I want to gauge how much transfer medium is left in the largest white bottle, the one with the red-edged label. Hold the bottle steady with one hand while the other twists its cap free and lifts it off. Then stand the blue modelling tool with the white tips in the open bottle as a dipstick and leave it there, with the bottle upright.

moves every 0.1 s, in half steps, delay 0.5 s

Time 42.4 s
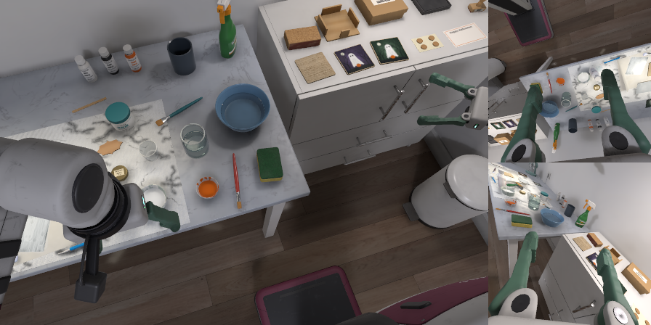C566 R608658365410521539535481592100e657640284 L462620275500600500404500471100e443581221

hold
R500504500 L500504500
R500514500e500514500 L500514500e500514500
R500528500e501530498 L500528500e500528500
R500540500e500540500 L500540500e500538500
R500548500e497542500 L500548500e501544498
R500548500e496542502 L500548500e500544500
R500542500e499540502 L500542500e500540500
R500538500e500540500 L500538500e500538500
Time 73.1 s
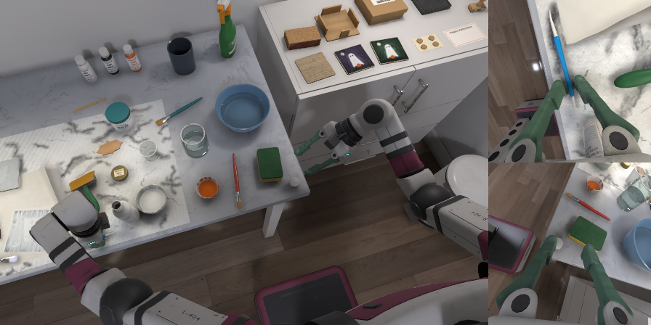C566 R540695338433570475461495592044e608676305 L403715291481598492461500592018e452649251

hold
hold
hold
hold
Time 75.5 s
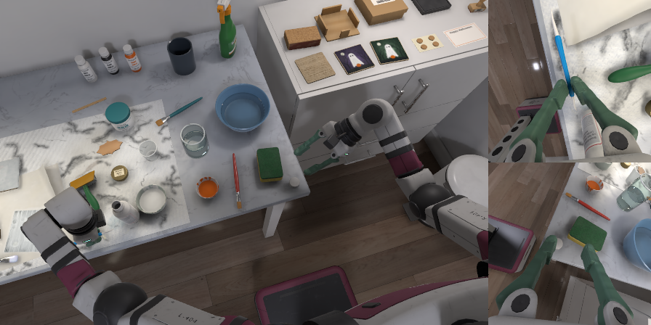C566 R540695338433570475461496592044e608676305 L403708290483598494460499592007e449646246

L518448504526488480500
L517448508526486480500
L517448511526484480500
L517450514526484480500
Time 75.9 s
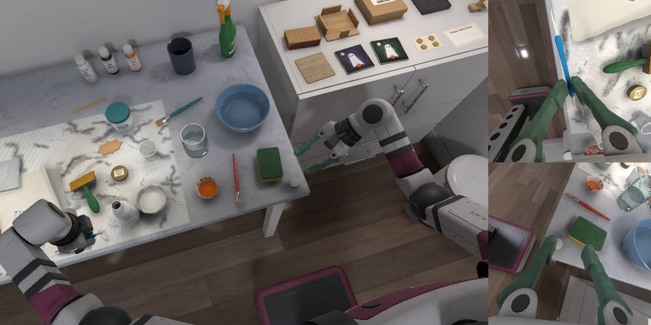C566 R540695338433570475461496592044e608676305 L405697287494600506454491589007e446642238

L516452515525486479500
L516452518523486477500
L516452518523484477500
L516456518523484477500
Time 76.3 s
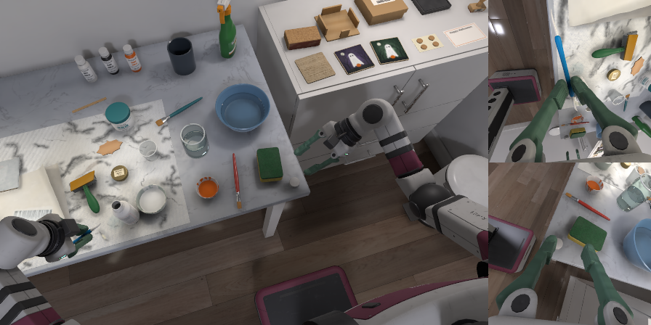C566 R540695338433570475461496592044e608676305 L409686288507596526444482581007e445637229

L515456520523486477500
L515456520523486477500
L515458520521488476500
L515462520521488476500
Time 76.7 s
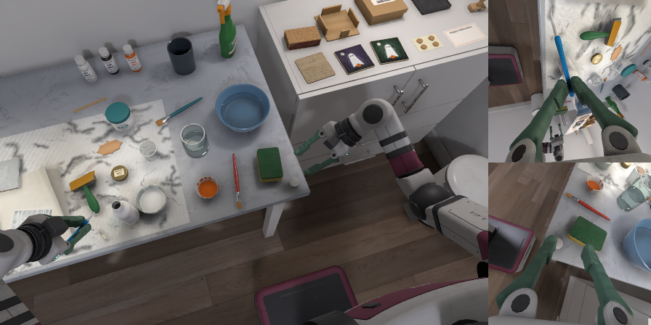C566 R540695338433570475461496592044e608676305 L413673292519586547430478568007e444633223

L514466521523488475500
L515468520523490475500
L515472520521490473500
L514478518523490475500
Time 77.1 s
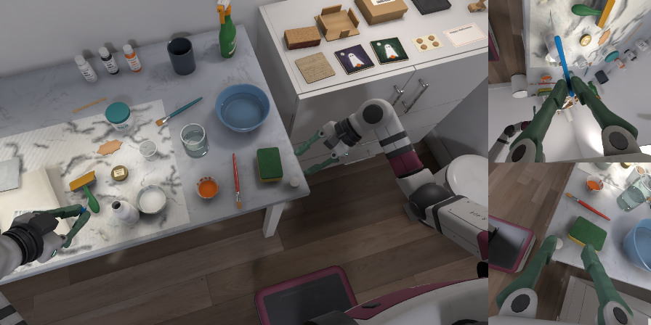C566 R540695338433570475461496592044e608676305 L416664296525575562420480557007e444632220

L512484517524490476500
L512494514524490476500
L512502514523490477500
L509512512522490482500
